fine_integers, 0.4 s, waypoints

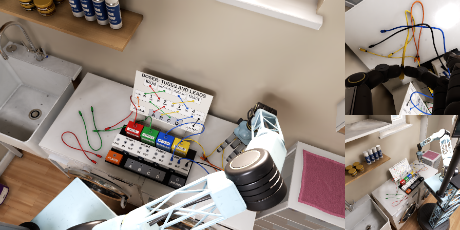R 789 -132 230, -7 5 -100, -98 18 7, 4, tips 0 -15 159, 30 95 176, 0 12 161, -30 101 174. Base. Camera 169 -161 1401, 39 28 -88, 64 -76 5
78886,-13241,22971,19971,-24011,-1293,357,0,-1469,15880,3034,9525,17592,0,1218,16075,-3034,10131,17436,0,0,0

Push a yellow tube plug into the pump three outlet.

76896,-12701,33294,21814,-22232,-1301,0,0,80,14803,3034,9610,17596,0,-1254,14404,-3034,10758,16960,-1,0,3
